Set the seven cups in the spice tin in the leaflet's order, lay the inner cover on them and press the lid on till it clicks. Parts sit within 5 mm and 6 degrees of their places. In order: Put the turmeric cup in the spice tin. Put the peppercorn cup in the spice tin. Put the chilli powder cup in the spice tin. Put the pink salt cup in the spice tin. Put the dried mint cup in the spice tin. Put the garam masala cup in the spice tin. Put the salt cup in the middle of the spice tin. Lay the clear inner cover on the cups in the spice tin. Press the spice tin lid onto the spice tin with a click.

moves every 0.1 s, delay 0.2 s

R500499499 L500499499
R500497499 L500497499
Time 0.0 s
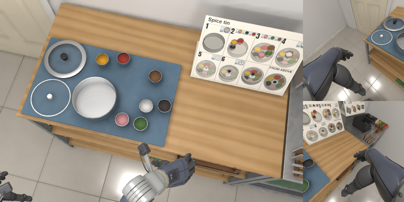C572 R519738275494593535599500516096t515488623i521606624m504606625r487607622l472604602e468756222 L398729254528594517580486441096t515512623i521394624m504394625r487393622l472396602e463720205

R500490499e500491500 L500490498e499491501
R500482498e500483499 L500482498e500482500
R500476498e500478500 L499477498e499478501
R499476498e500477501 L500476498e499478501
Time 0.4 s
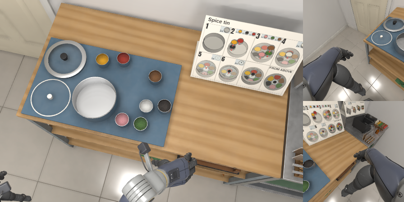C572 R519733275494593535599500516096t515488623i521606624m504606625r487607622l472604602e468752223 L398725254528594517580486441096t515512623i521394624m504394625r487393622l472396602e463716205

R499478499e500479501 L500478499e499478501
R500483499e500483498 L500483500e500483500
R500491499e501491498 Le500491500
hold
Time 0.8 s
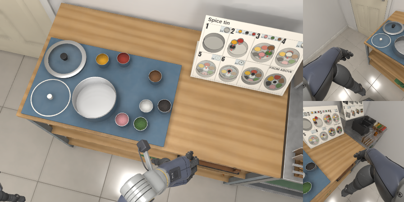C572 R518725275494593535599500516096t515488623i521606624m504606625r487607622l472604602e468744223 L398716253528594517580486441096t515512623i521394624m504394625r487393622l472396602e463708205

L500499498
hold
hold
hold
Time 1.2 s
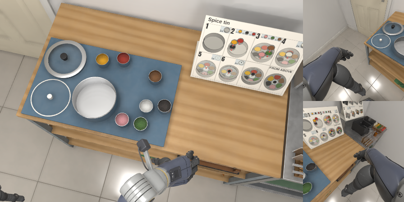C572 R519724275494593535599500516096t515488623i521606624m504606625r487607622l472604602e468742223 L398715254528594517580486441096t515512623i521394624m504394625r487393622l472396602e463706205

B503502498
B510506493
B518512487
B527517481
B534522476
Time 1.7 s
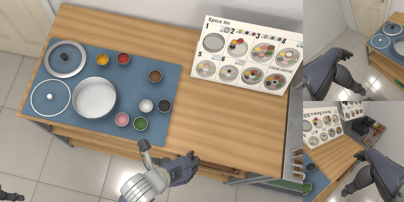C572 R519723276495593536599500514096t515488623i521606624m504606625r487607622l472604602e466742226 L398714256528594517579487440096t515512623i521394624m504394625r487393622l472396602e461706209

B540525471
B545528467
B550531465
B553533463
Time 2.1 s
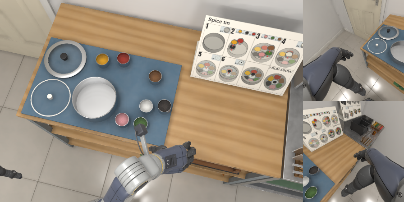C572 R516723286498593536600500507096t515488623i521606624m504606625r487607622l472604602e460742241 L394715276530594514574486434096t515512623i521394624m504394625r487393622l472396602e453706224

B555533461
B555533460
L500500499 B554533461
B552532463
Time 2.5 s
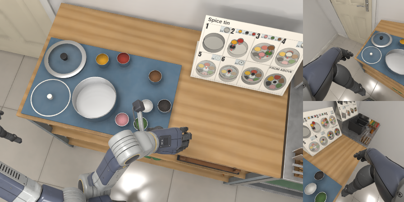C572 R514723298501593536600500496096t515488623i521606624m504606625r487607622l472604602e455742257 L392715301531594511567486427096t515512623i521394624m504394625r487393622l472396602e446706241

B549530465
B544527469
B538524473
B532520477
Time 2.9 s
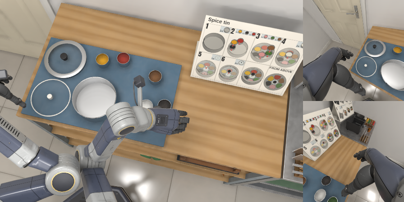C572 R514723313506593535599500483096t515488623i521606624m504606625r487607622l472604602e450742282 L393715332532594506557486419096t515512623i521394624m504394625r487393622l472396602e439706267

B525516482
B516511488
B508505494
hold
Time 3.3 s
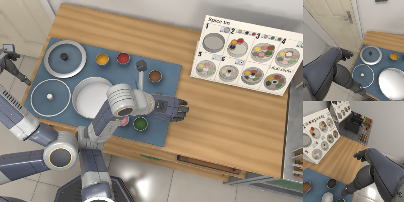C572 R515724322508593535597500477096t515488623i521606624m504606625r487607622l472604602e448742293 L395715348533594504551486415096t515512623i521394624m504394625r487393622l472396602e437706278

hold
hold
hold
hold
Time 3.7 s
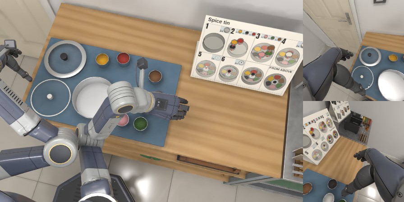C572 R515723321508593535597500476096t515488623i521606624m504606625r487607622l472604602e449742293 L396715348533594504551487415096t515512623i521394624m504394625r487393622l472396602e437706279

hold
hold
hold
hold
